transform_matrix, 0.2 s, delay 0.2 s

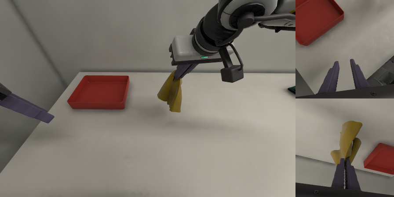R 497 -108 1076, 55 8 -83, -15 99 0, 4. L 359 307 1027, 20 -20 -96, -52 -85 7, 33. Base. Head 0 45. Camera 151 0 1304, 71 0 -71, 0 -100 0
right matrix: -0.820 -0.145 0.553 0.497 -0.122 0.989 0.078 -0.108 -0.559 -0.003 -0.829 1.076; gripper: 0.004
left matrix: 0.830 -0.519 0.202 0.359 -0.483 -0.852 -0.203 0.307 0.278 0.071 -0.958 1.027; gripper: 0.033
base: 0.000 0.000 0.000
head: 0.001 0.786

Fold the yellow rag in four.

right matrix: -0.820 -0.145 0.553 0.497 -0.122 0.989 0.079 -0.108 -0.559 -0.003 -0.829 1.080; gripper: 0.006
left matrix: 0.803 -0.545 0.242 0.362 -0.488 -0.833 -0.259 0.302 0.342 0.090 -0.935 1.027
head: 0.000 0.786
